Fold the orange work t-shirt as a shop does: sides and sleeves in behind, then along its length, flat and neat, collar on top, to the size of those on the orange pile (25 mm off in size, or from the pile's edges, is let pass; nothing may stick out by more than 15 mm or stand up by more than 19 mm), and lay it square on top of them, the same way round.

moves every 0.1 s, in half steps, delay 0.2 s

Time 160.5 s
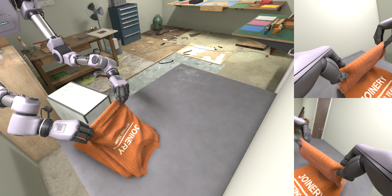C540 R429620342543587525590460483003t519533625i521552626m505551626r489547622l472548610e319580375 L454620389504586450435540565006t513469625i521448626m505448628r489451622l472452609e364580461

R469512516497500499500 L470514518
R471514515 L469516516499500498500
R470518518 L469518516
R471520515 L471518515499498498500
R473520515499500498500 L473518515
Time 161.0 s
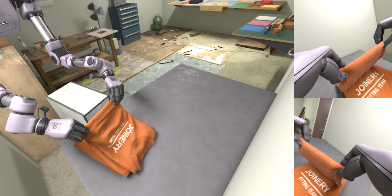C540 R420624347544586524589459483003t519533625i521552626m505551626r489547622l472548610e310586382 L445624394505586450436541564006t513469625i521448626m505448628r489451622l472452609e354586466

R473520513 L473522515
R473522513 L475522514499500498500
R476522512497500499500 L477522514
R476522512 L477522514
R478520511 L479522513
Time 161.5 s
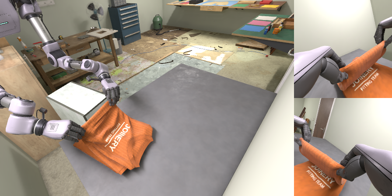C540 R413630351545586523589458483003t519533625i521552626m505551626r489547622l472548610e303588386 L438630397507586449436543564006t513469625i521448626m505448628r489451622l472452609e347588469

R480522510 L482520510
R483522507501500497500 L482520510497500499500
R483522507 L485522511
R485518507 L486520509
R491510505 L493512504
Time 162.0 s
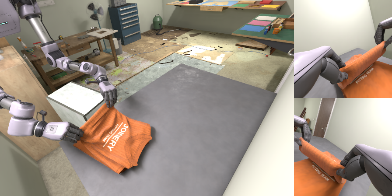C540 R409635353547586523588456483003t519533625i521552626m505551626r489547622l472548610e299590387 L433635400508586449436544563006t513469625i521448626m505448628r489451622l472452609e343590471

L497504503
R500500500
hold
hold
hold
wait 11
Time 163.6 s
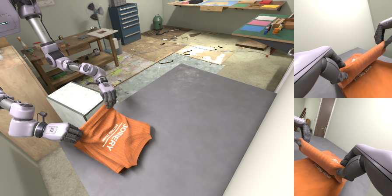C540 R407637354547585523588456483003t519533625i521552626m505551626r489547622l472548610e297590388 L432637401508585449436544563006t513469625i521448626m505448628r489451622l472452609e341590473

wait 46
R494506502499500498500 L495506504499500498500
R489512504497500497500 L489512506
R485518507497500497500 L486518509497500497500
R485518507499500496500 L486518509497498497500
R483520507499500496500 L486520509497498497500
R483520507498502494500 L483520507496500495500
R484520509498502494500 L484522509496500495500
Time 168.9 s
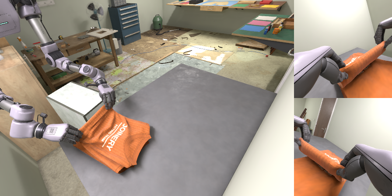C540 R405641356549585521587454483003t519533625i521552626m505551626r489547622l472548610e293591389 L429640402510584447437546562006t513469625i521448626m505448628r489451622l472452609e338591475

R483522507498500494500 L485522511496498495500
R482524508498500494500 L484522509496498495500
R482522508498500492500 L482522508496500495500
R482524510498500492500 L482524510494500495500
R483524507498502492500 L482524510494498495500
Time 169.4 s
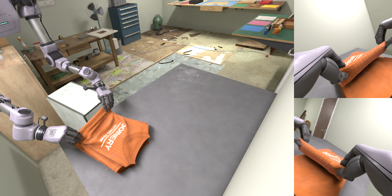C540 R400646358554582519584449483003t519533625i521553626m505551626r489547622l472548610e288592389 L425646404515582445439551560006t513469625i521448626m505448628r489451622l472452609e335592479

R483522507498502492500 L484522509494498494500
R482522508498500492500 L484524509496500493500
R482524510498500492500 L484524509496500493500
R483522507497500490500 L483522507494500494500
R485522507498500492500 L484522509494498494500
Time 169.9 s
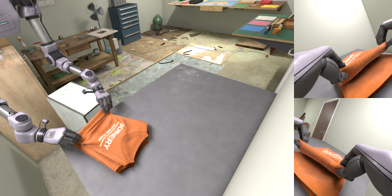C540 R396652360559579517581443484003t519533625i521553626m505551626r489547622l472548610e285592388 L421652406519579442441557557005t513469625i521448626m505448628r489451622l472452609e335592482

R485520507498500492500 L486520509494498495500
R487518506500500492500 L488518508494500495500
R487516504500500492500 L490516507494500495500
L493512504
hold
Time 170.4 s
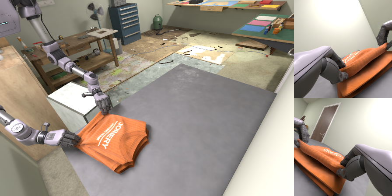C540 R393658362565574515576437484003t519533625i521553626m505551626r489547622l472548610e282592383 L417657408525574438444564554006t513469625i521448626m505448628r489451622l472452609e336592487

R498500501500500500500 L497504503
hold
hold
hold
hold
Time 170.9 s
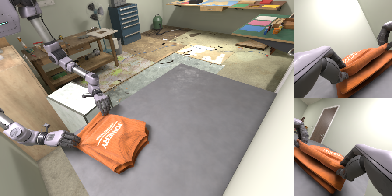C540 R392658361566573514575436484003t519533625i521553626m505551627r489547622l472548610e282592383 L417658408526573437445565553006t513469625i521448626m505448628r489451622l472452609e337592487

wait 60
R496504501 L495506504500500500500
R493506504499500498500 L491510505
R491508505499500496500 L489512506499500498500
R489510504 L489512506497500499500
R490508503499500498500 L490512507
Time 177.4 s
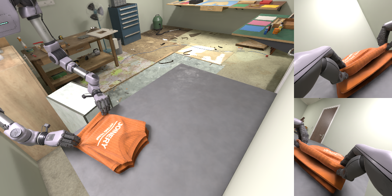C540 R392659362567573514574435484003t519533625i521553626m505551627r489547622l472548610e282592383 L417658408526573437446565552006t513469625i521448626m505448628r489451622l472452609e337592487

R490508503499500498500 L490514507498500501500
hold
Lr500506497
hold
hold
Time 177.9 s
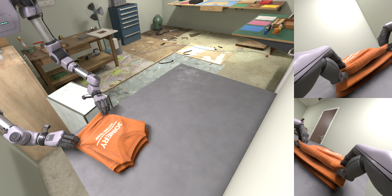C540 R391660362569571513573433484004t519533625i521553626m505552627r489548622l472548610e281592382 L416659409528570435447568551007t513469625i521448626m505447628r489449622l472452609e338592488

Lm500515492r500505498
hold
Rt499525490i499485494m500495496r500505501l499505501 Lt504473491i499513495m500509495r500500499l499495501
Rt497501499i501509501m500515501r498521503l496517503 Lt502497499i501490502m500487500r499487501l496482503
Rt496475500i503530501m500532500r497538501l492538500 Lt501523500i503470501m500467498r497469501l492462500
Rt497466500i504540499m500533500r497537499l492536497 Lt501532499i503465499m500464497r497466500l492464498
Rt498461499i503532497m500525498r498523497l495524495 Lt500538499i503471497m500472497r498474498
Rt498463497i501514497m500514498r499511498l498510497 Lt500537497i502483497m500488498r499487498l498490497
Rt497465495l499505498 Lt499535496i501493499r499493499
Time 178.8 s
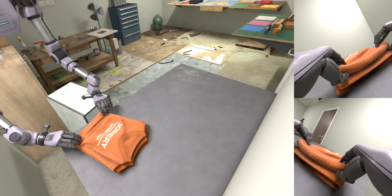C540 R391659362569571513572433484049t517522625i524587627m505584627r486587623l464586610e281592382 L416659409528571435447568551049t516479624i524417627m505413626r486416624l464414610e338592488

Rt496464494i500499500 Lt498536495i500498500
Rt496465493 Lt497535494m500501500
Rt495464493 Lt496536493
Rt495464492 Lt496537492
Rt495466493 Lt495536492
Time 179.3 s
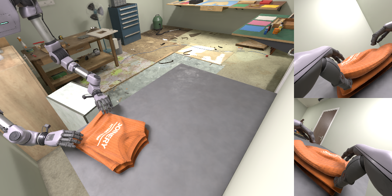C540 R392658362569571514572432484068t518511624i525593625m505594625r485593622l463589609e281592382 L417658408528570435447568550067t518489625i525406625m505406625r485406622l462408608e338592488

Rt494467493 Lt495533493
Rt494470494 Lt495531493
Rt495473494 Lt495529494
Rt495475494 L480522510t495527495
R482518508t495476495 L482518510t496525495
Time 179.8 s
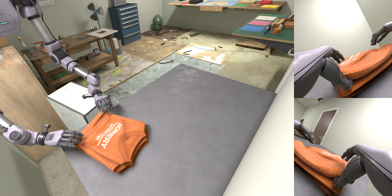C540 R392658362569571514572433484067t518511625i525593625m505594625r485593622l463589609e281592382 L417658408528570435447568550067t518489625i525406625m505407625r485406622l462408608e338592488

R483512507t495477496 L484514509t496523496
R485510507t495478497 L486512509t496523496
R489508506 L487510506
R489508506 L487508506
R487506506 L485506507
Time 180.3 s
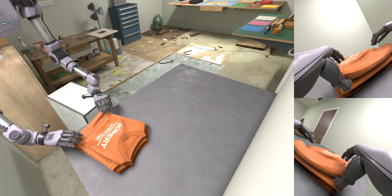C540 R391658362569571514573433484068t516510623i525593625m505594625r485593622l463589609e280592383 L416658409528571435446567551068t517489623i525406625m505407625r485406622l462408608e337592488

R485506507t497481498 L483506507
R483506507t498482498 L484506509
R482504510 L484504509
R484504509 L490494503t501496502
R492494507t501500501 L489494506t502491504
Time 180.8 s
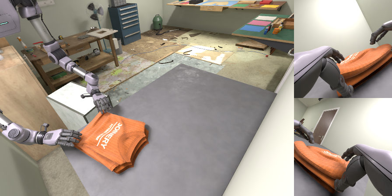C540 R390657363569571513573433484071t514507623i525593625m505594625r485593622l463589609e279592384 L414658410527572436446567551085t514506621i525406625m505407625r485406622l462408608e335592489

R489494506t502508503 L487494506t502491503
R484494509 L484496509t501496502
R484494509t501505502 L482496508
R484492509 L483492507
R484490509501500502500 L483490507503500501500
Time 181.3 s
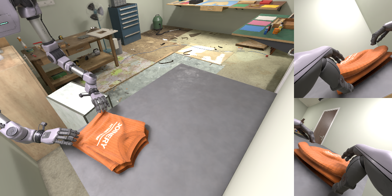C540 R385657365568572513573433485079t515499624i525593625m505594625r485593622l463589609e273592387 L410657412527571435446567551079t515500624i525406625m505407625r485406622l462408608e329592492

R485488511502498506500 L483488507506500505500
R486486509502500508500 L485486507506500506500
R490482507503500510500 L487482506507502508500
R492478507502500512500 L489478506509500508500
R495482504501500510500 L495482504508498506500
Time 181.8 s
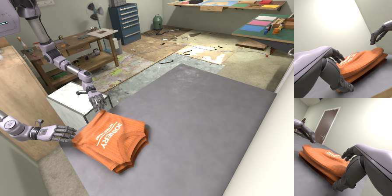C540 R381654367565574515576437484078t515500624i525593625m505594625r485593622l463589609e268592393 L406654414524574438444563554079t515500625i525406625m505407625r485406622l462408608e321592492

R496492499
L502498499
L500500500
hold
hold
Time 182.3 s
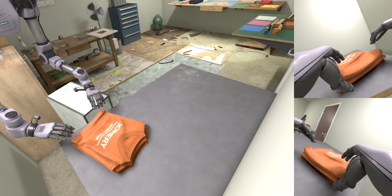C540 R380651368561578516579441484078t515500624i525593625m505594625r485593622l463589609e268591397 L404651415522578441442559556079t515500625i525406625m505407625r485406622l462408608e317591491

R502500499
hold
R502500499
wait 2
R499498498 L503498501
R501490491500502506500 L508490506504498505500
R501482483500504513500 L516482510509496508500
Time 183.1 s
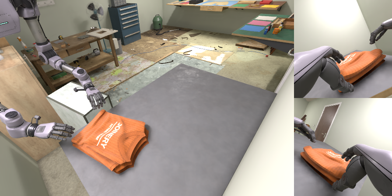C540 R380651368561578516579441484078t515500624i525593625m505594625r485593622l463589609e268592397 L404651415522578441442559556079t515500625i525406625m505407625r485406622l462408608e317591491

R502476480500506515500 L519476513513496507500
R500476479500506515500 L519476513513494507500
R502474479500506515500 L519476515513494508500
R501474477500506515500 L521476512513494508500
R502476479500506515500 L523474512513494508500
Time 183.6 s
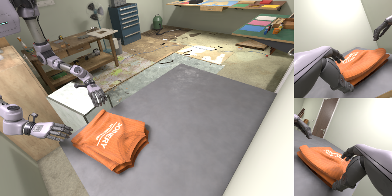C540 R380646364553584514584450480078t515500624i525593625m505594625r485593622l463589609e270591401 L408646418519584449436550558079t515500625i525406625m505407625r485406622l462408608e315591487

R502478480498506515500 L521476512511494509500
R507480477498506515500 L524482509511494509500
R514484472500506515500 L531484505513494508500
R517486467501506516500 L536484501513496508500
R517486467501504516500 L537486503513496508500
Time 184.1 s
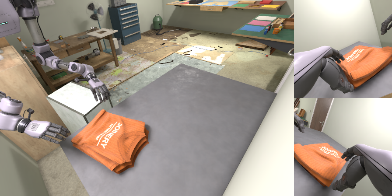C540 R380641358543590512589461476078t515500624i525593625m505594625r485593622l463589609e274591403 L413641422514590458430539560079t515500625i525406625m505407625r485406622l462408608e317591484

R516486470501504516500 L535488506514496510500
R518486469501506516500 L534486502514496510500
R518486469501506516500 L536486501514494510500
R518486469501504516500 L534486502514494510500
R516486470501504516500 L532486502513496508500
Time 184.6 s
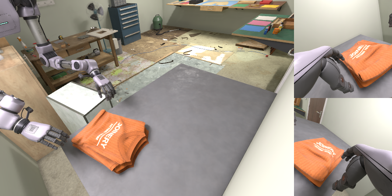C540 R385637349528595511593476471078t515500624i525593625m505594625r485593622l463589609e285592397 L423637423506595471424524561079t515500625i525407625m505407625r485406622l462408608e328592478

R516486470501504516500 L535486504513496508500
R516486470501504516500 L537486503514496510500
R517486467501506516500 L537486503514496510500
R517486467499506517500 L537486503514494510500
R516486470499504517500 L535486504513494508500
